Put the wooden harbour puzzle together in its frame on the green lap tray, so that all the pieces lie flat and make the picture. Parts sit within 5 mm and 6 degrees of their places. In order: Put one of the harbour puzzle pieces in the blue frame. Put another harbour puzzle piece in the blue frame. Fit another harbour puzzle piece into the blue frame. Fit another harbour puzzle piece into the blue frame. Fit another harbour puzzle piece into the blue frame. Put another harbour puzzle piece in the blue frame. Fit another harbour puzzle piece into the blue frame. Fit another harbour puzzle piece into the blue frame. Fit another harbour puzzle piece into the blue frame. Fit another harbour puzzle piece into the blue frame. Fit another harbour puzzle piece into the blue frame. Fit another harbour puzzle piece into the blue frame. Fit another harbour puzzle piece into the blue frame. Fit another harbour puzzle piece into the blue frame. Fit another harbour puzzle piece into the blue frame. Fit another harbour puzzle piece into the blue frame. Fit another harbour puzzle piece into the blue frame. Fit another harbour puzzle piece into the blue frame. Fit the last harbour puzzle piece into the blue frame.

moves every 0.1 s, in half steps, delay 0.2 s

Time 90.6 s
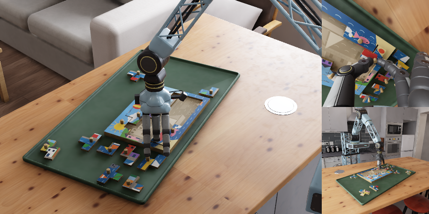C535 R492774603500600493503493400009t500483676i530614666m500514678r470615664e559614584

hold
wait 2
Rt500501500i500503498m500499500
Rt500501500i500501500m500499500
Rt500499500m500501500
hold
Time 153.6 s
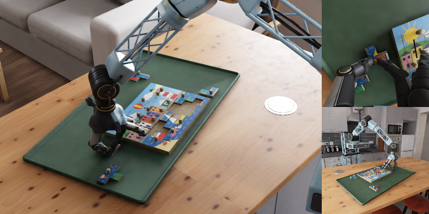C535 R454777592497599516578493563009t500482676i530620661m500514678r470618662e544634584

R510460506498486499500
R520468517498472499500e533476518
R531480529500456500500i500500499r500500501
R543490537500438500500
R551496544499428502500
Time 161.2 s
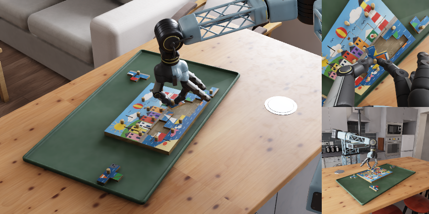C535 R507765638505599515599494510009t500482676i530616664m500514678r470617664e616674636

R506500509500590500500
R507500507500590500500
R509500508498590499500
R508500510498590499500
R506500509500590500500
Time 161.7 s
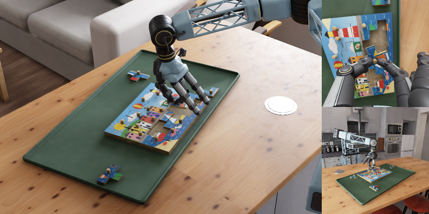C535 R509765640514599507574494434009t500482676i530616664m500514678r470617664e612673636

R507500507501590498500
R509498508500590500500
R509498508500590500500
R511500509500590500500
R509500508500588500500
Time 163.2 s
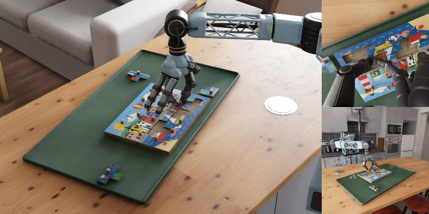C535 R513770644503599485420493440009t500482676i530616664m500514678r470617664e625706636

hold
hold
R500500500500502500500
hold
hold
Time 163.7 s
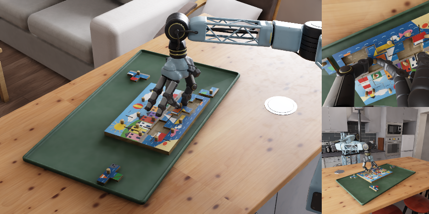C535 R513772644503599485420493440009t500482676i530616664m500514678r470617664e625709636

hold
R499502497500494500500
R499506494501490498500
R498508496
R499508497
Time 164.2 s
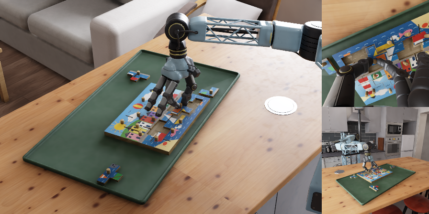C535 R513772643503599485421493440009t500482676i530616664m500514678r470617664e625709635

R500508500
R501508498
R500508496
R501508494
R500508496
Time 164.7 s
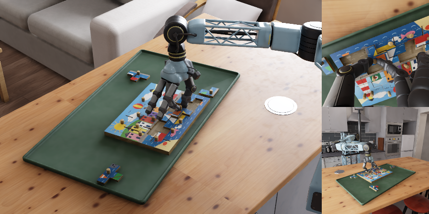C535 R513774643504599485422494437009t500482676i530616664m500514678r470617664e624710635

R501508498
hold
hold
hold
hold
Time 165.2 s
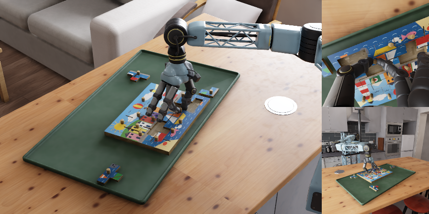C535 R513776642504599486422494437009t500482676i530616664m500514679r470617664e624711635

hold
Rt500501500m500498500r500501499
R500500500t500499500m500499500r500501500
Rm500501500
Rr500501499
Rt500499500m500501500
Rt500498500m500502500r500499501
Rt500495500i500501500m500506500r500500501
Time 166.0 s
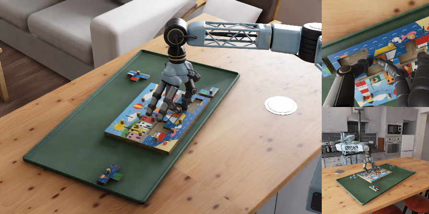C535 R513776642504599485422494437011t500481676i530616664m500515679r470617663e624710635

Rt500491500i500505496m500511499r500504497
Rt500491500i500506495m500512499r500506495
Rt500494500i500506494m500507500r500506495
Ri500505496
R501492498r500503497
R501482498i500502498m500499500
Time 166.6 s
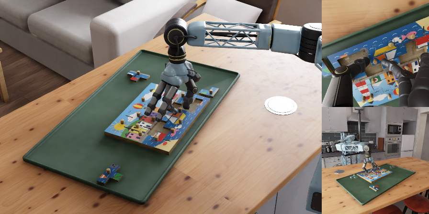C535 R513776642504599485422494437032t500472676i530621660m500527678r470622659e624711635

R498476496500498500500
R492478490500496500500r500503497
R479482477500492500500i500505496r500504496e479498499
R466486460500484500500i500505496
R451492439500476500500
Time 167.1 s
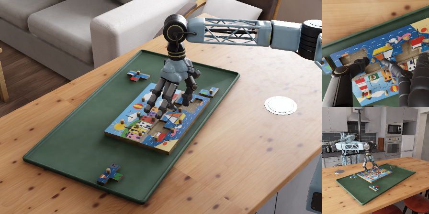C535 R512771641504599486424494436032t500472676i530620661m500526678r470622660e624708636

R439496424500472500500e434496492
R428500412500468500500e419498487
R425500406500464500500e412498483
R421500403500464500500e410496479
R421500403499464502500e407496475
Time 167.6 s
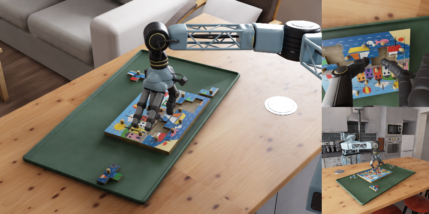C535 R497770623508599487441494419032t500472676i530625657m500526678r470622660e609707634

R421500403499464502500e408494470
R424500403499464502500e408494466
R424500403500464500500e405494459
R424502403500464500500e404496454
R421502403499462502500
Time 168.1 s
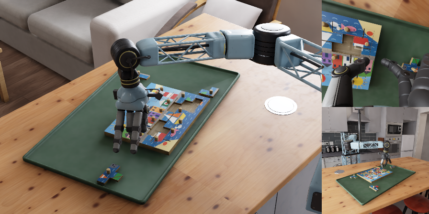C535 R477770597512599490471494404032t500472676i530625657m500526678r470622660e584706627

R423500405499462502500
R429498410499466502500
R437500420500472500500e426498444
R452502437500478500500
R467502455501484503500
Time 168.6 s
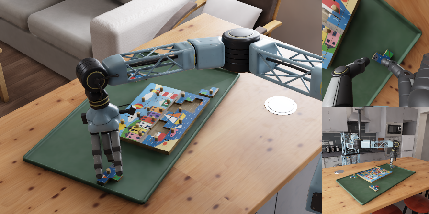C535 R457770573515599494504493400032t500472676i530625657m500526678r470622660e559703613

R480500476501490503500
R490500486499494502500
hold
hold
hold
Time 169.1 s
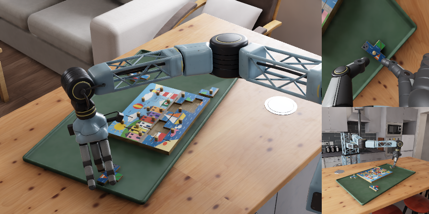C535 R450770564515599495515493401032t500472676i530625657m500526678r470622660e549702604

R500500500
hold
hold
hold
R508508503t500502500m500497500r500503497
R516518505t500505500m500494500
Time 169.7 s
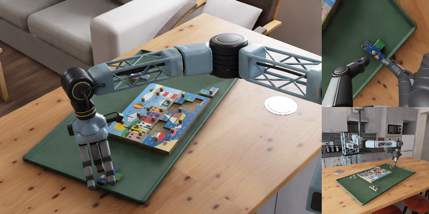C535 R450770564515599495515493401032t500472676i530625657m500526678r470622660e549703604

R520526506
R518526504t500505500m500494500
R514524504t500505500m500494500
R508520503t500505500m500494500
Rt500505500m500494500
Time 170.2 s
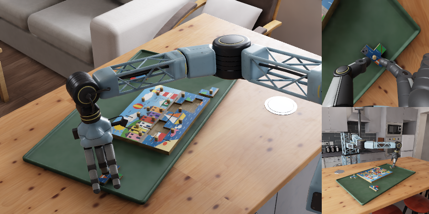C535 R453775565515599495515493401022t500476676i530625657m500521678r470621660e552705607

Rt500505500m500494500
Rt500505500m500499499
Rt500505500
Rt500501499m500495498
Rt500501499i500498502m500493498r500502498
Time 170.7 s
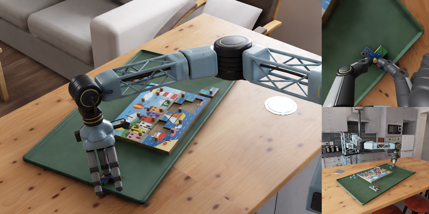C535 R454777565515599495515493401010t500482676i530625657m500515679r470621660e553706607

Ri500497503r500500499
Ri500496503r500499500
R500500500i500497503m500495499
R500488500
R502474501500498500500t500502499i500496503m500496499r500504497
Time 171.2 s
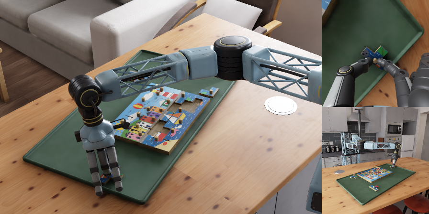C535 R454777565515599496515493401009t500482676i530622660m500514678r470617663e553706607

R506462506500494500500i500497502
R511462512500486500500e508484510
R522470528500470500500i500498502m500497499e517484518
R536482544500454500500e534488528
R552490561500438500500
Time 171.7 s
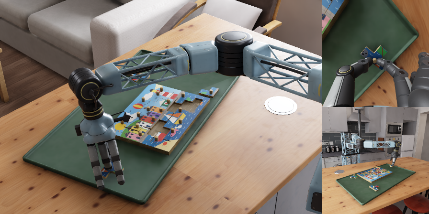C535 R455771566515599496520493402009t500481676i530617663m500513678r470618663e553703608

R560496570500426500500i500502498
R564498575501420498500
R564498575501420498500e573486546
R564500575500420500500
R564500575500420500500
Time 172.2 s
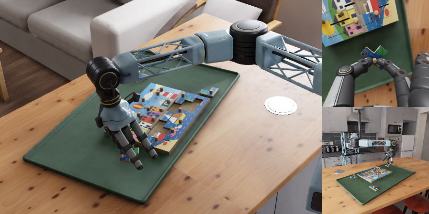C535 R468768582514599505570494429009t500481676i530616665m500513678r470619662e567698619

R564498575501420498500e583478540
R563498573501422498500e590486537
R561500572500424500500e594484535
R560498573500424500500e596480532
R561500572501426498500e595488526
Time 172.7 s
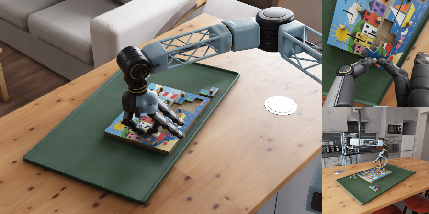C535 R485768602507599514600493494009t500481676i530615665m500513678r470619662e589694630

R559498568501430498500
R556500566500432500500
R555498567500432500500
R556498566500432500500
R554500565500432500500
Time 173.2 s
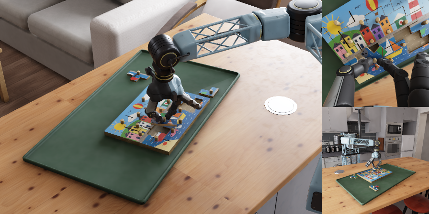C535 R501768621498599516582493557009t500481676i530615665m500513678r470619662e614690637

R553500562500434500500e561370496
R552498561500436500500e554372493
R555494567500432500500e568414493
R558494569500432500500e576480496
R553500562498438499500
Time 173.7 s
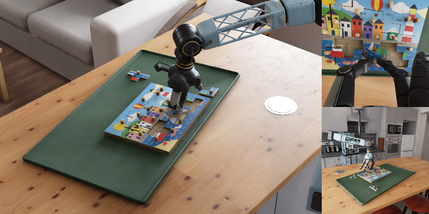C535 R513769636490599512537492593009t500481676i530615665m500513678r470619662e633675638

R537504549500450500500
R526506533500464500500
R519510522500478500500
R509516513500488500500
R502516504
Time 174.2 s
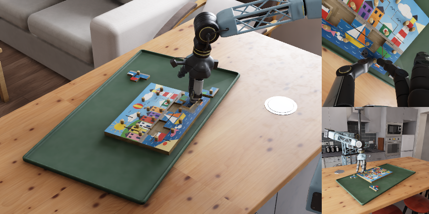C535 R526769650485599505487493599009t500481676i530615665m500513678r470619662e647673637

R500510500
R500504500
hold
hold
hold
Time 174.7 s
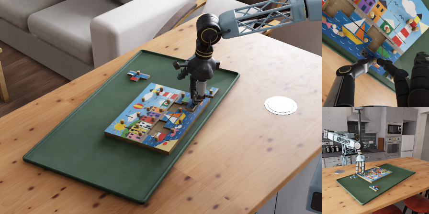C535 R527772652485599504481493598009t500481676i530615665m500513678r470619662e648675637

hold
R502502501499500497500
R503504502499500494500
R502504501
R500506500
R500508500
R500508500
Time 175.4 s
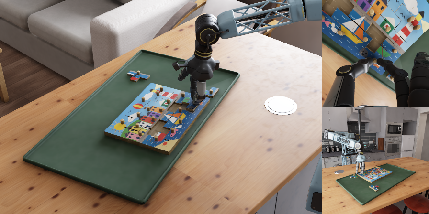C535 R527773653487599504481494598009t500481676i530615665m500513678r470619662e647675637

R502508501
R503508499
R503508502
R502508501t500503499
hold
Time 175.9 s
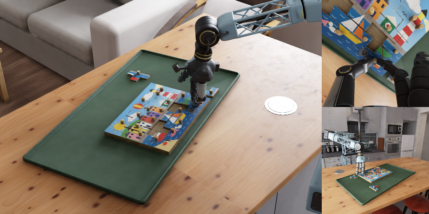C535 R527775652487599504481494598009t500481676i530615665m500513678r470619662e647676637

hold
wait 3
R500504500e497508501
R500500500e497506501
Re500500500
R499500497
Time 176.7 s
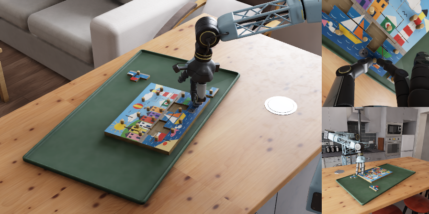C535 R527775652487599504481494598009t500481676i530615665m500513678r470619662e647677637

R499502497
R500506500
R502506501
R502506501
hold
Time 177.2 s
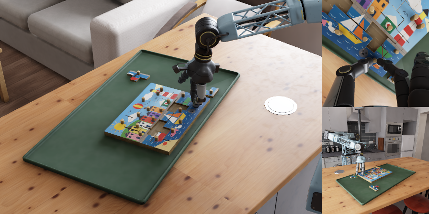C535 R527775652487599504481494598009t500482676i530615665m500513678r470619662e647677637

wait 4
R502502501
R502498501
R503498502
hold
R502500501
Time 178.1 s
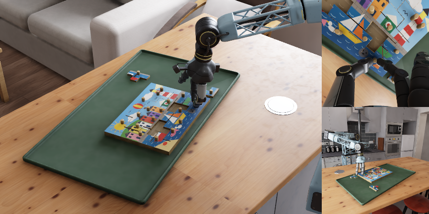C535 R528775652488599503482494598009t500482675i530615665m500513679r470619662e647677637

R500504500
hold
hold
hold
hold
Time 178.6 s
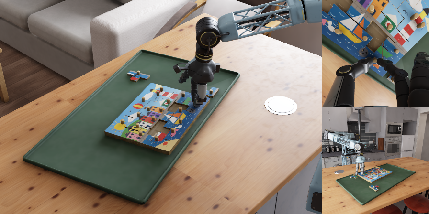C535 R528775653488599504481494598008t500482675i530615665m500513678r470619662e647677637

hold
R500500500t500501500i500502498m500498500
R500498500t500499500i500501500m500499500
Rm500501500
Rt500499500i500502499
Rt500499500i500501500m500502500
Rt500498500i500499501
Rt500495500i500501500m500505500
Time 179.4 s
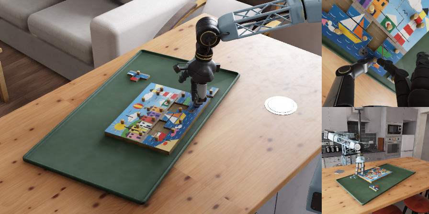C535 R528775653488599504481494598011t500481676i530616665m500514679r470619662e647677637

Rt500492500i500506496m500510499r500503498
Rt500491500i500507494m500511499r500504496
Rt500494500r500504496
Rt500496500i500506495m500504500r500505496
R500494500t500497500r500503497
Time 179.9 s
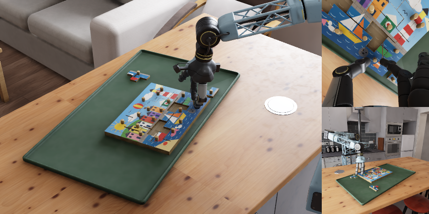C535 R528775653487599504481494598028t500473676i530619662m500524678r470620661e647676637

R500484500i500503498
R499476502500504500500t500500501r500505496e503494499
R493478507499508502500t500501500r500505496
R478484519500518504500t500502500i500501499
R462490535499532509500r500504497
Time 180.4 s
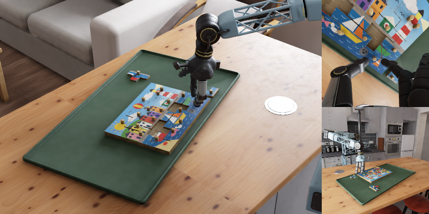C535 R528772653487599504483494598033t500470676i530624658m500526678r470620661e648675637

R445492550500548512500
R432498564502560515500e455516505
R421500573505568518500e443518504
R416502577507572519500e430514503
R410500580510576518500e413506500
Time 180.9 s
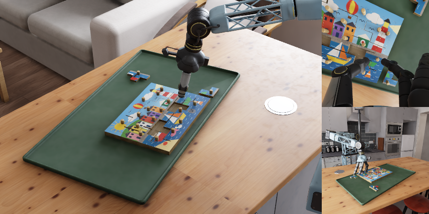C535 R515770665480598510523494597032t500471676i530623658m500526678r470624658e640677638

R410502580514576516500e399506496
R409500577517576515500e388510491
R410500576518574513500e376514484
R415502572520570510500e368514474
R424504565519564507500e363516466
